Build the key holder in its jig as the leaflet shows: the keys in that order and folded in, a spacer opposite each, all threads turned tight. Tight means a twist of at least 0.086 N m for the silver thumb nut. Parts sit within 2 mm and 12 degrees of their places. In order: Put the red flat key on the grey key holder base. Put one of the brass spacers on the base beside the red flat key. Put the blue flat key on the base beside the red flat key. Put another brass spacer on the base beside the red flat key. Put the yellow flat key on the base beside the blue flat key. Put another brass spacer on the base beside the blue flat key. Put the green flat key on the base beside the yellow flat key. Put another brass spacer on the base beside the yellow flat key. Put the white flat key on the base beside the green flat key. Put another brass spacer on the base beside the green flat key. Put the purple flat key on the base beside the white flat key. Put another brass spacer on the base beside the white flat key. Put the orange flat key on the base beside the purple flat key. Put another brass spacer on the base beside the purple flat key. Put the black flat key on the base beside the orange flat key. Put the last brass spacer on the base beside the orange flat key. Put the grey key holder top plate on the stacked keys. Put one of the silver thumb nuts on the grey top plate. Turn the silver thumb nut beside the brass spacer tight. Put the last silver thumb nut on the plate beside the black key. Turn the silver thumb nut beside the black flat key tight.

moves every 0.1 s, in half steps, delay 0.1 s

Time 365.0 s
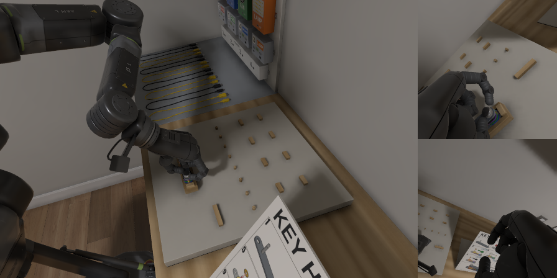C545 R457493313500600499600500500011t518529606i517565608m506544574r490540566l479539560e443473240 L475616339500600500400500491003t507466606i528440607m507455570r491459563l478460557e440554413

Lt509502500i492499500
Lt505499500i496503500
Lt502495499i500507499
Lt500492498i501509498
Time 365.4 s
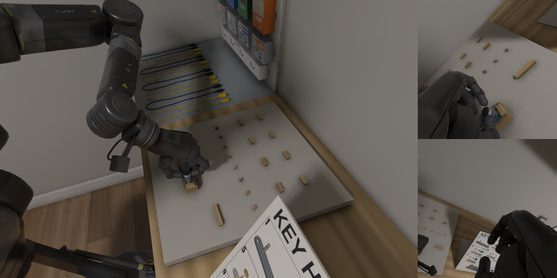C545 R457493312500600499600500500011t518529606i517565608m506544574r490540566l479539560e443473240 L475616339500600500400500491006t519468606i518438608m507455570r491459563l478460557e440554413

Lt499493498i501507498
Lt498494498
Li502507497
Lt497494497
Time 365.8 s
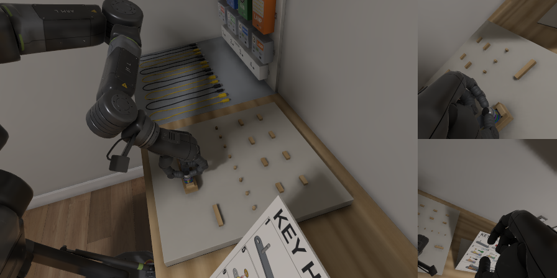C545 R457492312500600499600500500011t518529606i517565608m506544574r490540566l479539560e443473240 L475616338500600500400500491003t518466606i519440608m507455570r491459563l478460557e440554413

Lt496493498i503507497
Li503508497
Lt497492498i503508497
Lt498492497i501508497
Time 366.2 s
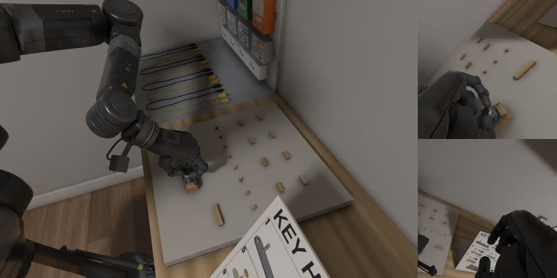C545 R457493312500600499600500500011t518529606i517565608m506544574r490540566l479539560e443473240 L475616338500600500400500491002t513465606i523441608m507455570r491459563l478460557e440554413

Lt499492497i500508497
Lt497499500i502501500
Lt496502500i503499500
Li503497500
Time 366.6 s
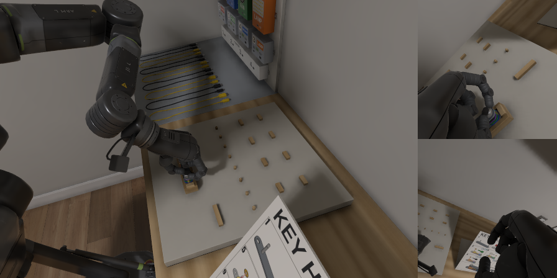C545 R457493312500600499600500500011t518529606i517565608m506544574r490540566l479539560e443473240 L475616338500600500400500491000t509464606i527443608m507455570r491459563l478460557e440554413

Lt500503500i500496500
Lt505503499i495495499
Lt510503500i491495500
Lt511502500i491497500
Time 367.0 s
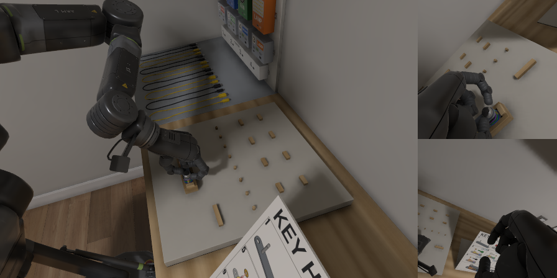C545 R457493313500600499600500500011t518529606i517565608m506544574r490540566l479539560e443473240 L475616339500600500400500491005t510467606i525438608m507455570r491459563l478460557e440554413

Lt507500500i495501500
Lt503496499i499505499
Lt500493498i500509498
Lt499493498i501508498
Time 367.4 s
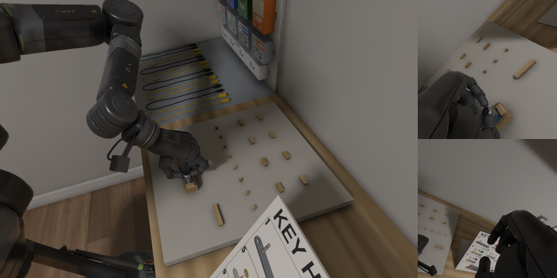C545 R457493313500600499600500500011t518529606i517565608m506544574r490540566l479539560e443473240 L475616339500600500400500491004t519467606i519439608m507455570r491459563l478460557e440554413

Lt498494498
Li502507497
Lt497493497
Lt497493497i502507497
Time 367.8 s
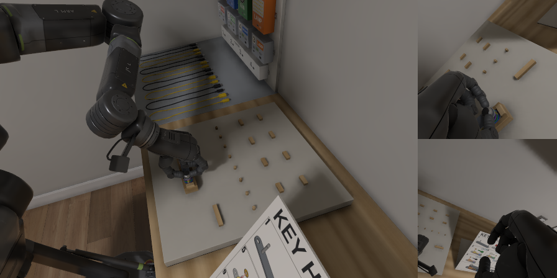C545 R457493312500600499600500500011t518529606i517565608m506544574r490540566l479539560e443473240 L475616338500600500400500491003t517466606i519440608m507455570r491459563l478460557e440554413

Lt497493497i503507497
Lt497492497i503508497
Li502508497
Lt499492498
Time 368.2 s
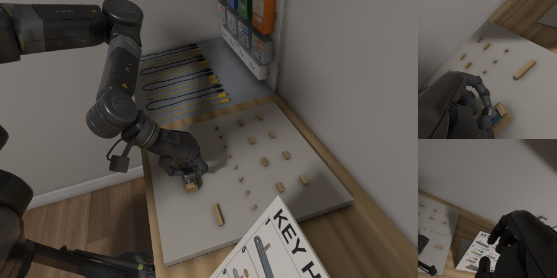C545 R457492312500600499600500500011t518529606i517565608m506544574r490540566l479539560e443473240 L475616338500600500400500491001t512465606i524442608m507455570r491459563l478460557e440554413

Lt497498500i502502500
Lt497500500i503499500
Lt496502499i504497499
Lt498502499i502496499
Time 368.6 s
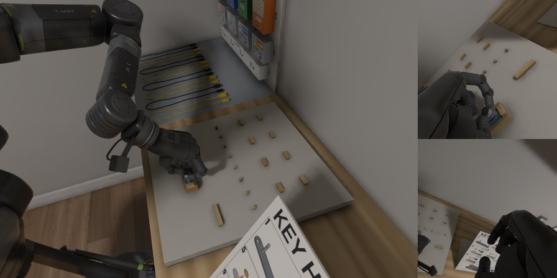C545 R457493312500600499600500500011t518529606i517565608m506544574r490540566l479539560e443473240 L475616339500600500400500491000t508464606i527443608m507455570r491459563l478460557e440554413

Lt503503500i497495500
Lt508503500i492496500
Lt511503500i490497500
Lt509501500i493500500
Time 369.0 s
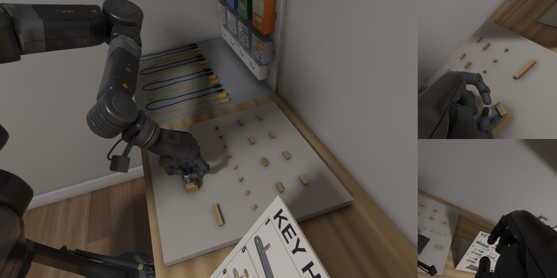C545 R457493313500600499600500500011t518529606i517565608m506544574r490540566l479539560e443473240 L475616339500600500400500491006t513468606i523437608m507455570r491459563l478460557e440554413

Lt505498499i497503499
Lt501495499i500507499
Lt500493498i501509498
Lt498494499i501507498
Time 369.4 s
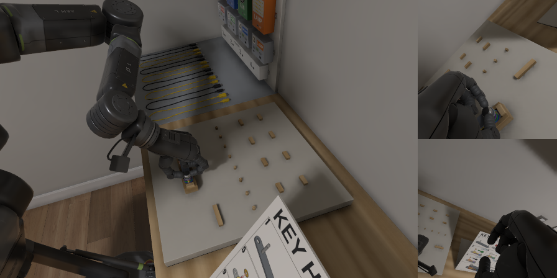C545 R457493313500600499600500500011t518529606i517565608m506544574r490540566l479539560e443473240 L475616339500600500400500491004t519467605i518440607m507455570r491459563l478460557e440554413

hold
Lt498494498i502506497
Lt497494498i503507497
Lt496493498i503507497
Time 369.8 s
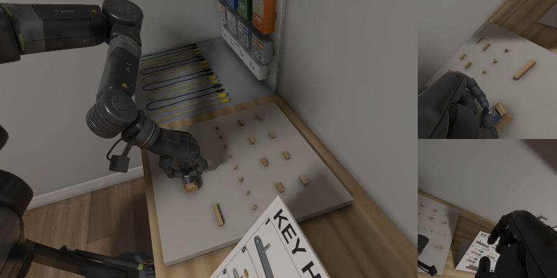C545 R457493312500600499600500500011t518529606i517565608m506544574r490540566l479539560e443473240 L475616338500600500400500491003t517466606i519440608m507455570r491459563l478460557e440554413

Li503508497
Lt497492497i502508497
Li501508497
Lt499492497
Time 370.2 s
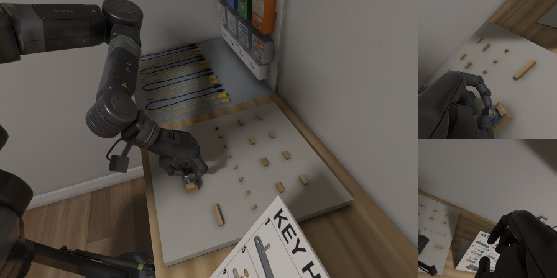C545 R457493312500600499600500500011t518529606i517565608m506544574r490540566l479539560e443473240 L475616338500600500400500491001t512465606i524442608m507455570r491459563l478460557e440554413

Lt497499500i502501500
Lt496502500i504498500
Lt497503500i504497499
Lt501503500i500495500
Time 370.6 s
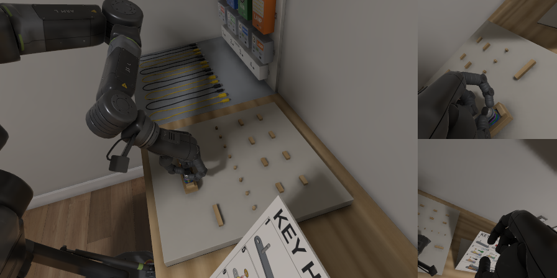C545 R457493312500600499600500500011t518529606i517565608m506544574r490540566l479539560e443473240 L475616339500600500400500491001t507465606i529442608m507455570r491459563l478460557e440554413

Lt507503500i494495500
Lt511503500i490496500
Lt510503500i491497500
Lt506500499i495501499
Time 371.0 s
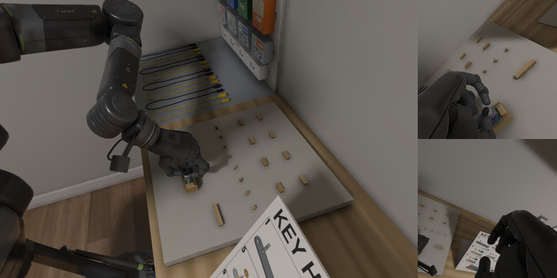C545 R457493313500600499600500500011t518529606i517565608m506544574r490540566l479539560e443473240 L475616339500600500400500491007t516468606i521437608m507455570r491459563l478460557e440554413

Lt502496499i499506499
Lt500493498i501509498
Lt498493499i501508498
hold
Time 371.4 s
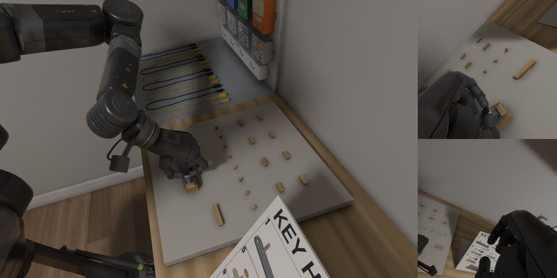C545 R457493313500600499600500500011t518529606i517565608m506544574r490540566l479539560e443473240 L475616339500600500400500491004t519467605i518440608m507455570r491459563l478460557e440554413

Lt498494498i502507497
Lt497494498
Lt496493497i503508496
Li503508496
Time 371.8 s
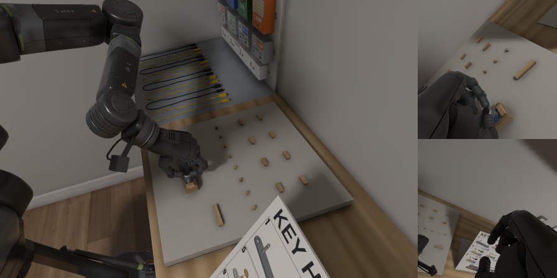C545 R457492312500600499600500500011t518529606i517565608m506544574r490540566l479539560e443473240 L475616338500600500400500491003t517466606i519440609m507455570r491459563l478460557e440554413

Lt497492497i503508497
Lt498492497i502508497
Lt499492498
Lt497498500i502502500
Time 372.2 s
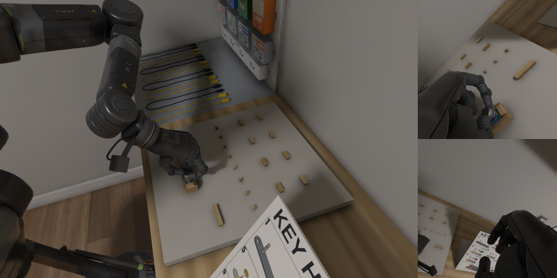C545 R457493312500600499600500500011t518529606i517565608m506544574r490540566l479539560e443473240 L475616338500600500400500491000t511464606i526443608m507455570r491459563l478460557e440554413

Lt496501500i503499500
Lt496502500i504497500
Lt499503500i501496500
Lt504503500i496495500
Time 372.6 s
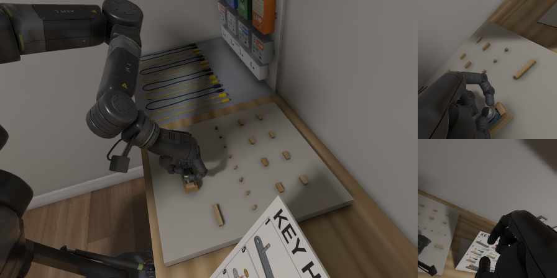C545 R457493313500600499600500500011t518529606i517565608m506544574r490540566l479539560e443473240 L475616339500600500400500491002t507466606i529441608m507455570r491459563l478460557e440554413

Lt509503500i491495500
Lt511503500i490497500
Lt508501499i494500499
L499498497t504497499i498505499
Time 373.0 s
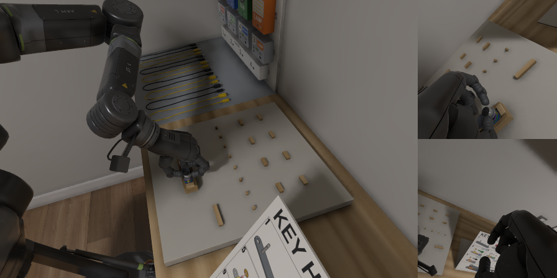C545 R457493313500600499600500500011t518529606i517565608m506544574r490540566l479539560e443473240 L475616339500600500400500491008t518469606i518436608m507455570r491459563l478460557e440554413

Lt501494498i501508498
Lt500492498i501509498
Lt499494498
Lt498494498
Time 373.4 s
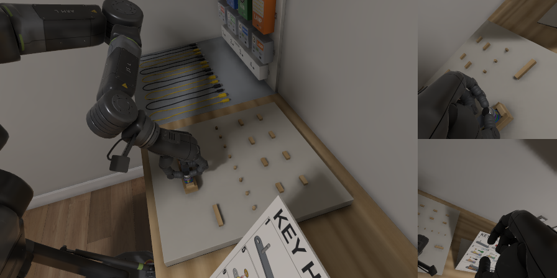C545 R457492313500600499600500500011t518529606i517565608m506544574r490540566l479539560e443473240 L475616338500600500400500491004t519467606i518440608m507455570r491459563l478460557e440554413

Lt497493498i502507497
Lt497493498i503507497
Lt497493498i503507497
Lt497492497i502507497
